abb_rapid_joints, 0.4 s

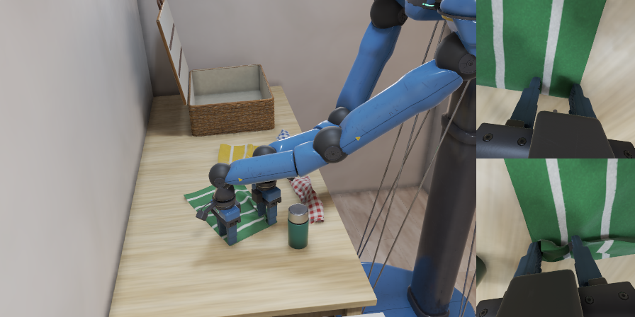R joints -28 22 72 0 -94 0, 511 14 17, 0 0 -100, 47 -88 0, 44. L joints -13 44 33 0 -77 -140, 645 85 15, 0 0 -100, -46 89 0, 42. Torso joints 716. Base. Camera 656 1140 926, -5 -86 -52, -99 9 -6
T_ROB_R: MoveAbsJ [-28.1,21.9,71.9,0.0,-93.8,0.3], vmax, fine, tool0;
T_ROB_R: g_MoveTo 44.3;
T_ROB_L: MoveAbsJ [-13.0,43.9,33.4,0.2,-77.3,-139.6], vmax, fine, tool0;
T_ROB_L: g_MoveTo 42.4;
Set_torso [716.0];
Set_base [0.0,0.0,0.0];

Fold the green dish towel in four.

T_ROB_R: MoveAbsJ [-28.0,22.3,70.0,0.1,-92.6,0.2], vmax, fine, tool0;
T_ROB_L: MoveAbsJ [-12.9,46.1,27.7,0.2,-74.0,-139.7], vmax, fine, tool0;
Set_base [0.0,-0.1,0.0];
